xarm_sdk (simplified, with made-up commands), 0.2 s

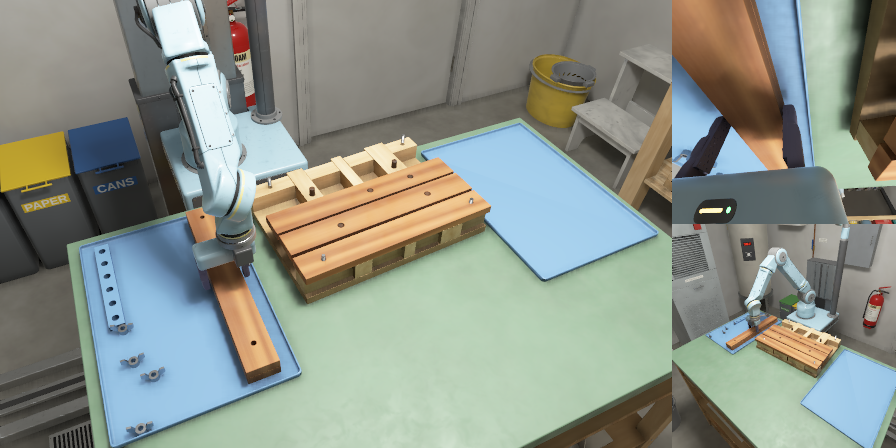R 542 -65 43, 0 0 -100, 0 100 0, 64. Base. Camera 1234 -187 821, -66 30 -69, 41 91 0
arm.set_servo_cartesian([541.7, -64.6, 43.5, -180.0, 0.2, -179.9])
arm.set_gripper_position(760)
base.move(0.0, 0.0, 0.0)

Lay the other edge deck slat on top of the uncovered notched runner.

arm.set_servo_cartesian([541.2, -65.3, 41.0, -180.0, 0.2, -179.9])
base.move(0.0, 0.1, 0.0)
